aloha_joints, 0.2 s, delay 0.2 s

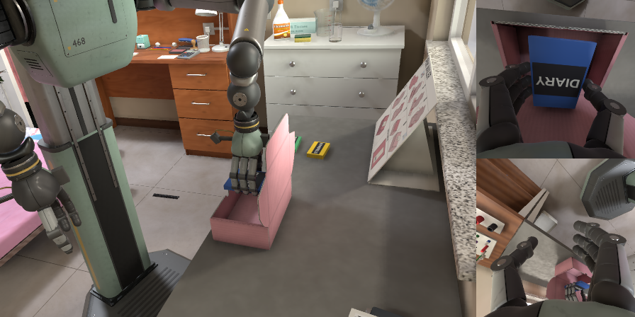R joints 93 85 -106 134 -71 -11 -13, 365 -352 964, 13 9 -99, -86 51 -7, 58, tips 0 -39 145, 23 37 147, 0 37 147, -23 37 146. L joints 84 19 -105 88 -73 -5 84, 520 72 888, 0 0 -100, -25 97 0, 80, tips 0 52 145, 23 -45 146, 0 -45 146, -23 -46 146. Torso joints 812. Base. Camera 1022 -618 1439, -54 68 -49, 82 57 -10
[1.468, 0.326, -1.829, 1.540, -1.276, -0.091, 1.463, 0.64, 0.000, 0.052, 0.145, 0.023, -0.045, 0.146, 0.000, -0.045, 0.146, -0.023, -0.046, 0.146, 1.631, 1.490, -1.855, 2.344, -1.243, -0.193, -0.228, 0.46, 0.000, -0.039, 0.145, 0.023, 0.037, 0.147, 0.000, 0.037, 0.147, -0.023, 0.037, 0.146, 0.812, 0.000, 0.000, 0.000]

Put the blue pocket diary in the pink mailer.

[1.387, 0.298, -1.864, 1.440, -1.205, -0.133, 1.411, 0.52, 0.000, 0.040, 0.145, 0.023, -0.037, 0.146, 0.000, -0.038, 0.146, -0.023, -0.038, 0.146, 1.631, 1.489, -1.855, 2.343, -1.243, -0.193, -0.228, 0.47, 0.000, -0.040, 0.145, 0.023, 0.037, 0.147, 0.000, 0.037, 0.147, -0.023, 0.037, 0.147, 0.812, 0.000, 0.000, 0.000]
